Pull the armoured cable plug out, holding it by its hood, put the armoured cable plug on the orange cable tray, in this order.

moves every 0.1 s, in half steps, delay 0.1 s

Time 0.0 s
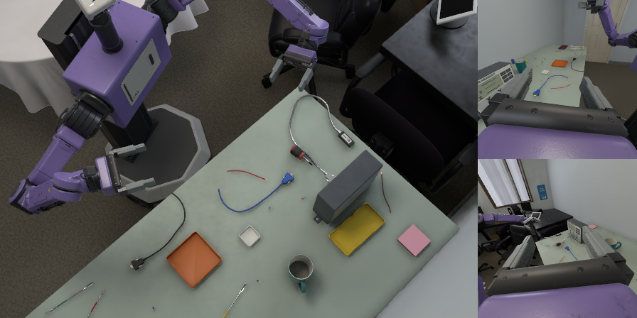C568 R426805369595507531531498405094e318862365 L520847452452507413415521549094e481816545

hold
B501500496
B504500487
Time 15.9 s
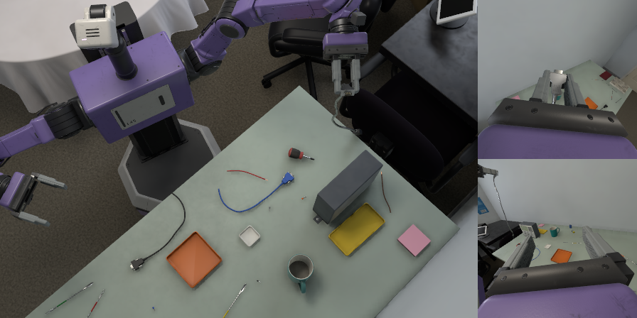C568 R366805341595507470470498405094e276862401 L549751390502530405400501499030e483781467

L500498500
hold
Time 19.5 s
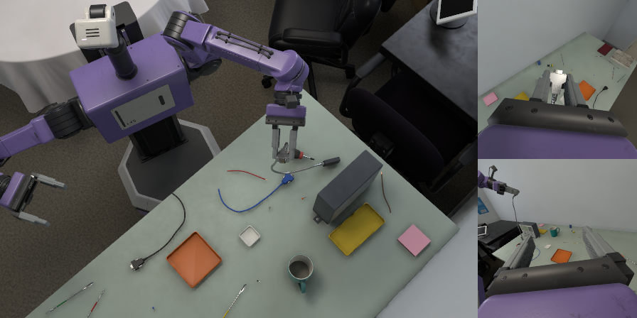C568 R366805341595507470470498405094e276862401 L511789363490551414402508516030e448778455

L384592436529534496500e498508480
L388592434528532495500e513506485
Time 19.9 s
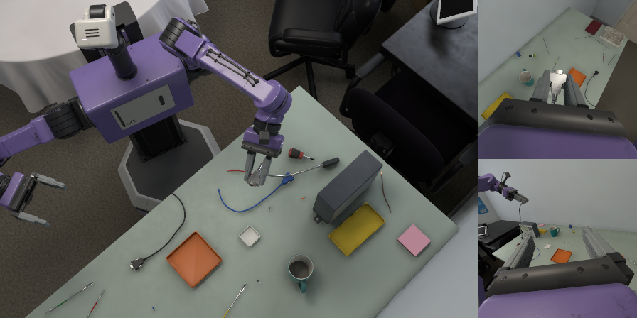C568 R366805341595507470470498405094e276862401 L493804353476564427406505535030e446780451

L396594431525528492500e536512467
L400596429525526489500e538518458
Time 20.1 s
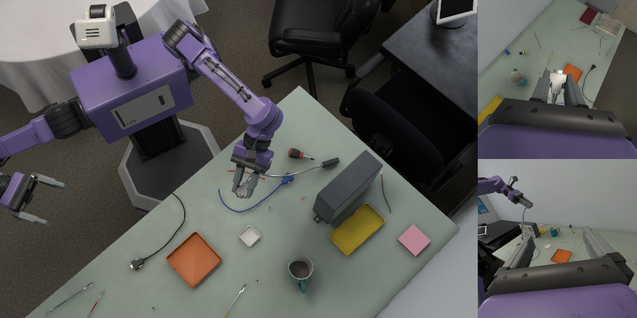C568 R366805341595507470470498405094e276862401 L485811347471569434410504543030e448780449

L403598429522524490500e537526450
L407602430522522490500e539534441
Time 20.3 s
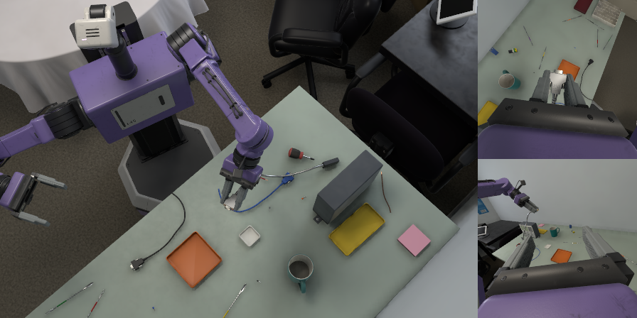C568 R366805341595507470470498405094e276862401 L477819342468574441413503550030e451782446

L412606431519520490500e536542436
L418610433517518489500e527550428
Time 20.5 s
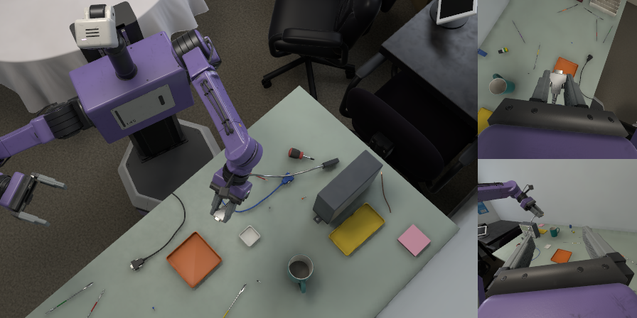C568 R366805341595507470470498405094e276862401 L469826336467579448417502555030e454784442

L421616436516516490500e517558428
L424622441513514490500e509564427
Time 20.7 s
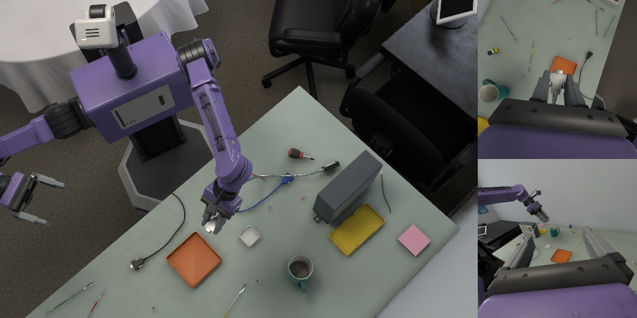C568 R366805341595507470470498405094e276862401 L463835331467582454420501559030e457788437

L429630448512512492500e506566431
L435634456511510491500e505566439
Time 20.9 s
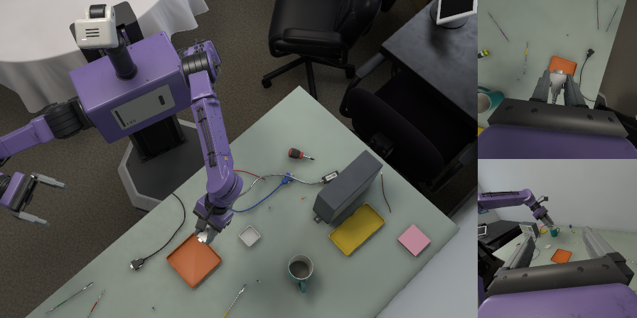C568 R366805341595507470470498405094e276862401 L457844326467585459422501563030e458792431

L442640467509506492500e504562446
L447644476508504494500e503560453
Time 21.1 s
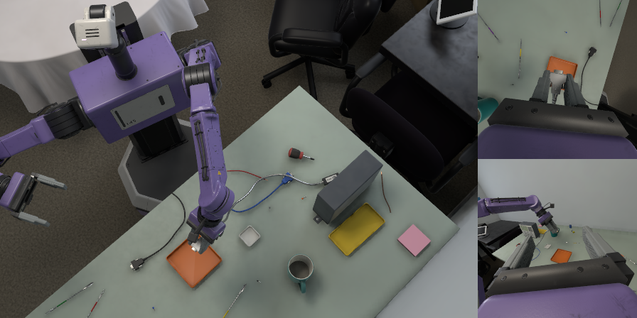C568 R366805341595507470470498405094e276862401 L452854322468587462424500565030e458798425

L453646487e507554461
L459644496504500495500e501548467
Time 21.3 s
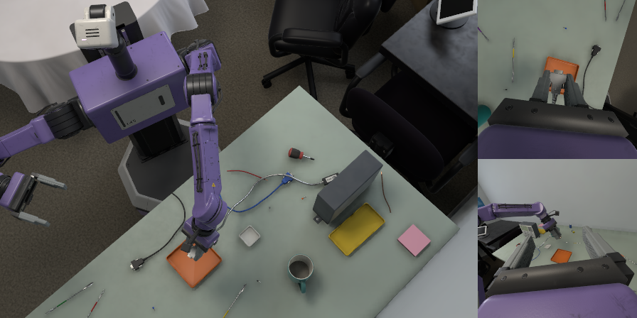C568 R366805341595507470470498405094e276862401 L447865319469588465425500566030e459802421

L466632503e502540476
L474616509501498498500e505532481
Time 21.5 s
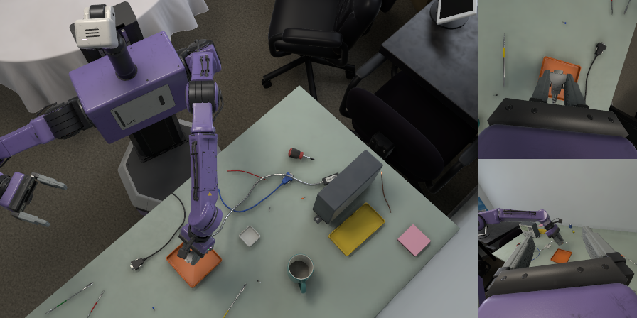C568 R366805341595507470470498405094e276862401 L444876319470589466425500567030e459807419

L481590513e506522487
L488564511500498500500e505516491
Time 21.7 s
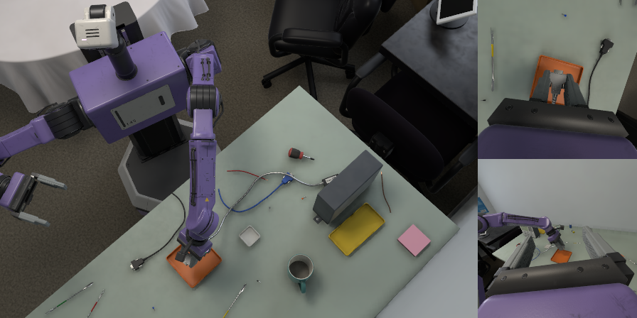C568 R366805341595507470470498405094e276862401 L441886319471590467425500566030e459809417

L494538508
hold
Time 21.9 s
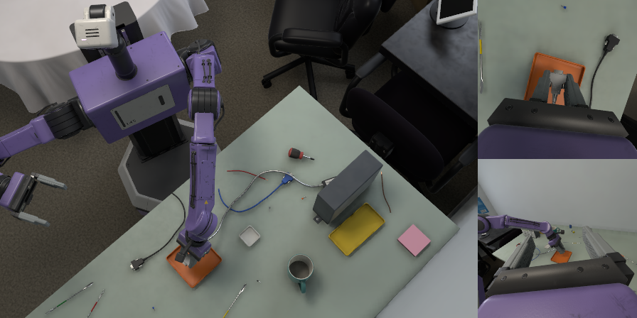C568 R366805341595507470470498405094e276862401 L440892320471589466425500566030e460811416

hold
hold
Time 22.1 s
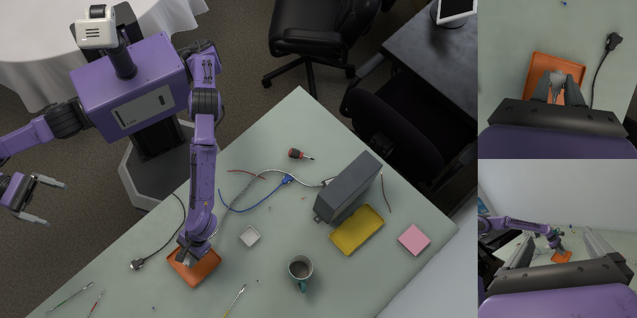C568 R366805341595507470470498405094e276862401 L440894320471589466425500566030e460812416

hold
L502512501
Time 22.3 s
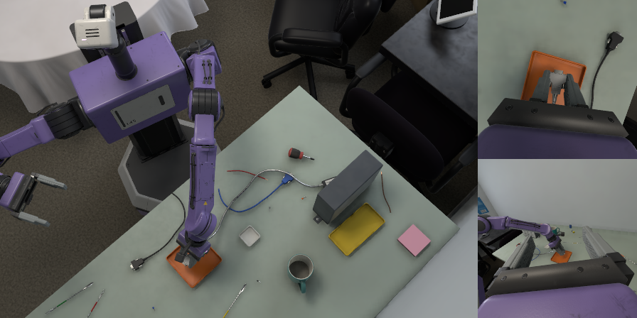C568 R366805341595507470470498405094e276862401 L440894320471590466425500566030e460812416

L503526500
L503538500
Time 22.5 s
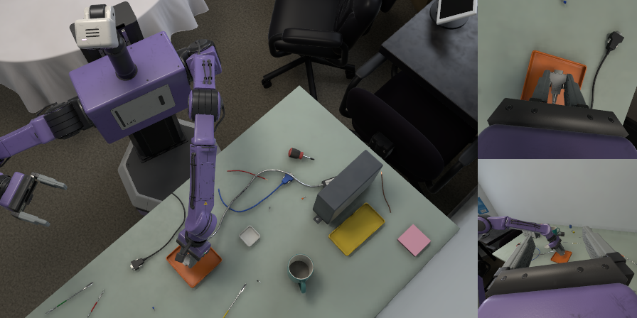C568 R366805341595507470470498405094e276862401 L440895320471590466425500566030e460812416

L503540500
L503538500
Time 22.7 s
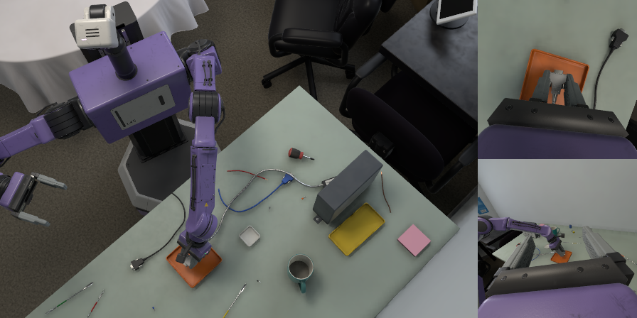C568 R366805341595507470470498405094e276862401 L440898320471590466425500566030e460813415

L502532501
L502526501
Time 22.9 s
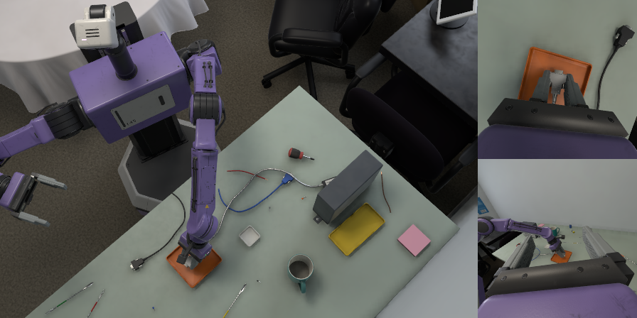C568 R366805341595507470470498405094e276862401 L440901320471590466425500566030e461815414

L502520501
hold
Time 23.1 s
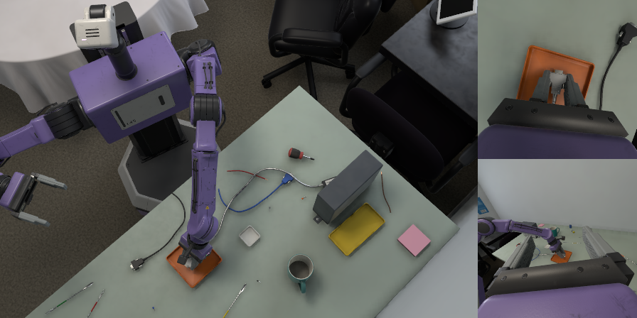C568 R366805341595507470470498405094e276862401 L440903320471590466425500566030e461816413

hold
L500502500
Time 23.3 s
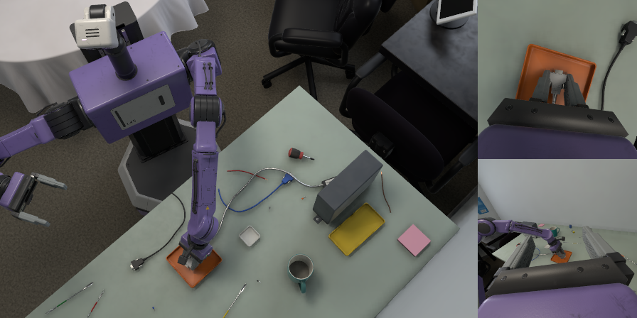C568 R366805341595507470470498405094e276862401 L440904320471590466425500566030e461817413

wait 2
L500500500499498502528
hold
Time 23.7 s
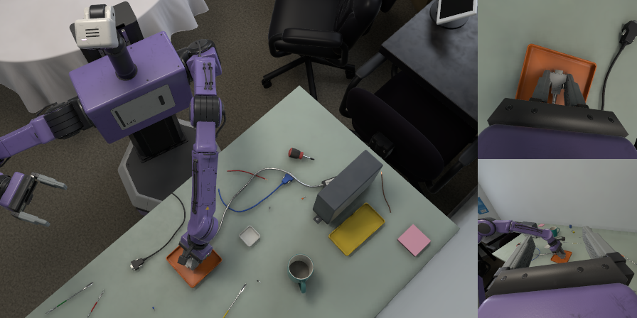C568 R366805341595507470470498405094e276862401 L440904320471590466425500566030e461817413

hold
L500500500500500500500
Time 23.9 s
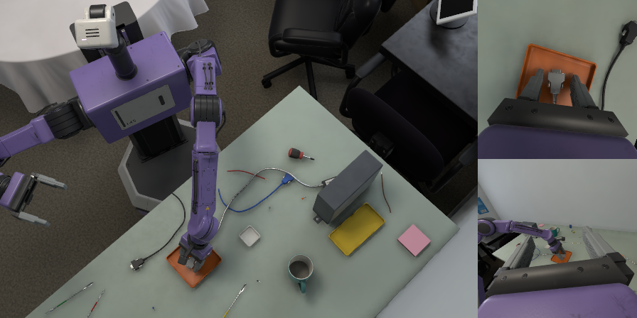C568 R366805341595507470470498405094e276862401 L440905320471589466424500565058e461817413

L502494501
L505484504
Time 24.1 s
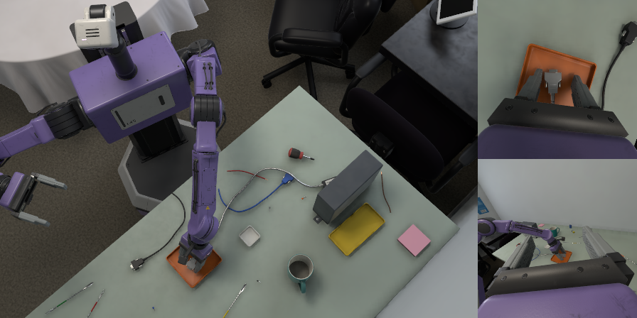C568 R366805341595507470470498405094e276862401 L440904320471589466424500565058e461817413

L508466509
L513448516
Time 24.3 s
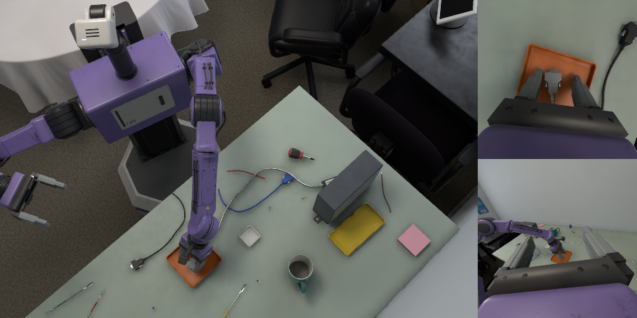C568 R366805341595507470470498405094e276862401 L440904320471589466424500565058e461816413

L521428525
L530410536
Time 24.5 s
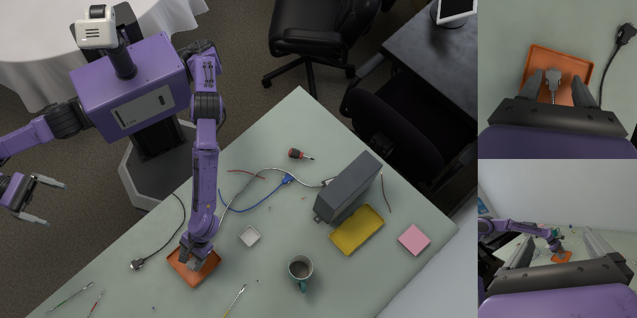C568 R366805341595507470470498405094e276862401 L441901321471589466424500565058e461814415

L538402542
L539404546
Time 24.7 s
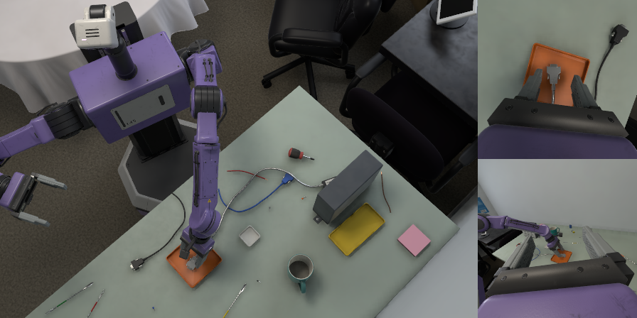C568 R366805341595507470470498405094e276862401 L443894323471589466424500565058e462809418

L536418541
L528438534
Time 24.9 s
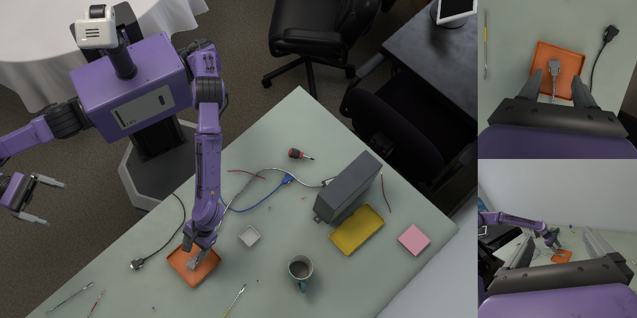C568 R366805341595507470470498405094e276862401 L446887327471589465424501565058e464803422

L519460524
L511478515
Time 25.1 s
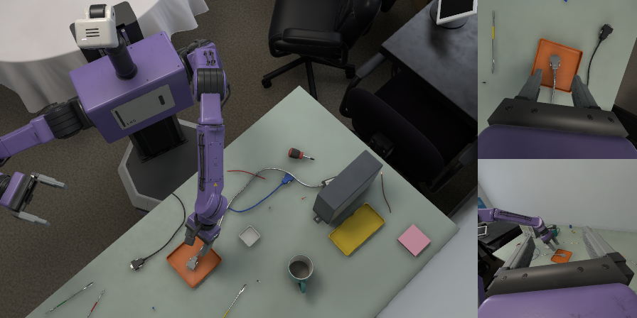C568 R366805341595507470470498405094e276862401 L449881330471589465424501565058e465798426

hold
hold
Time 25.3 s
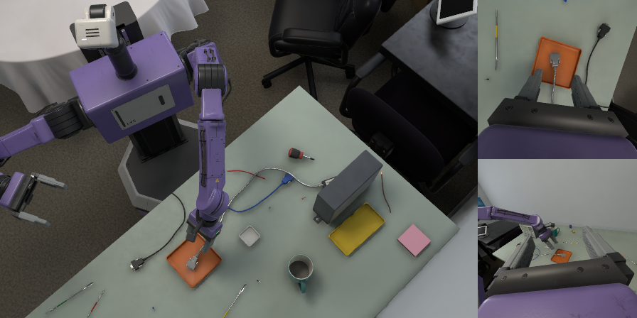C568 R366805341595507470470498405094e276862401 L450879331471589466424500565058e466797427

hold
hold
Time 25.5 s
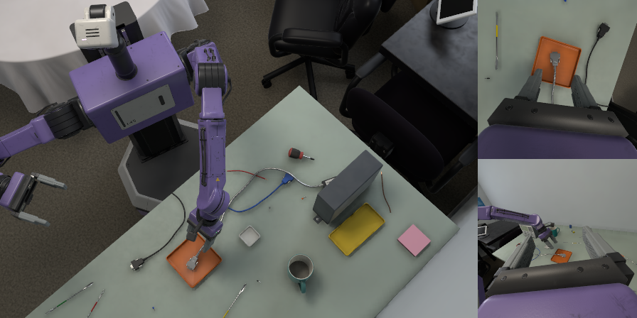C568 R366805341595507470470498405094e276862401 L450878332471589466424500565058e466796428

hold
hold
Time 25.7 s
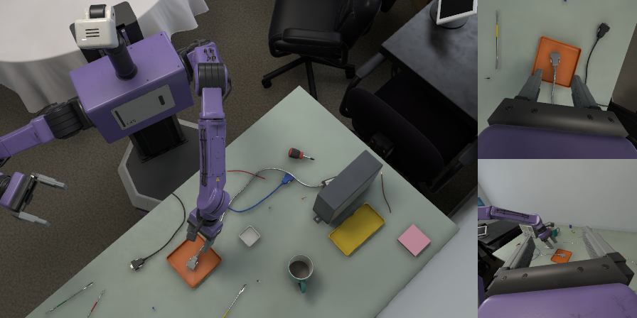C568 R366805341595507470470498405094e276862401 L450878331471589466424500565058e466796428

hold
hold
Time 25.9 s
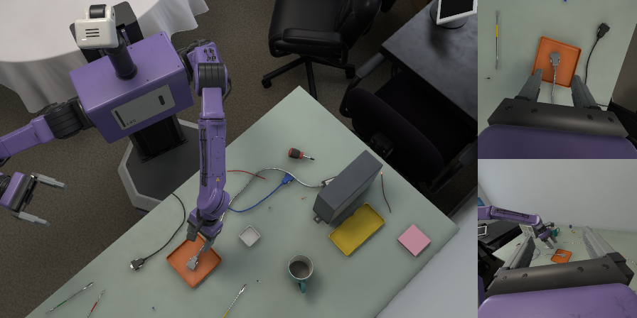C568 R366805341595507470470498405094e276862401 L450878331471589466424500565058e466796428

hold
L500500500
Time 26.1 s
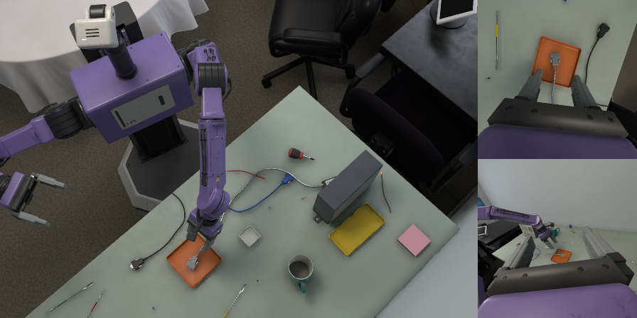C568 R366805341595507470470498405094e276862401 L450878331471589466424500565058e466797428

hold
hold
hold
hold
L500500500
done
